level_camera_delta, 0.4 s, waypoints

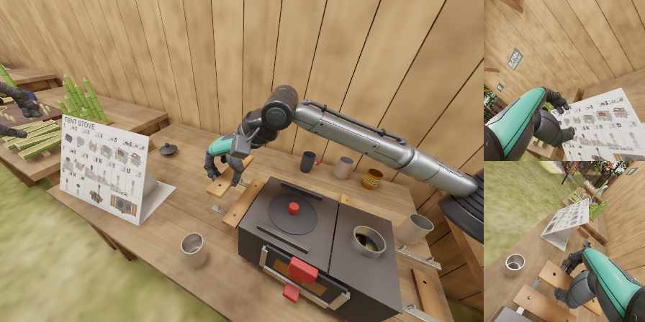R -38 297 311, -1 100 0, -89 -1 47, 34, tips 14 23 124, 23 71 125, 5 71 125, -11 43 55, -22 42 51. L -442 161 330, -2 88 47, 5 47 -88, 34, tips 15 -22 124, 24 -72 126, 6 -71 125, -10 -40 66, -21 -39 60. Base. Head -3 23. Camera 536, 1 61 79, 100 -1 0

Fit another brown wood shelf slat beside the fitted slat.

R495547498501499501485t504538485i499480494m500482493r500500500l500500500 L501500500500500500501t500500500i500501500r500500500l500500500 B500500500
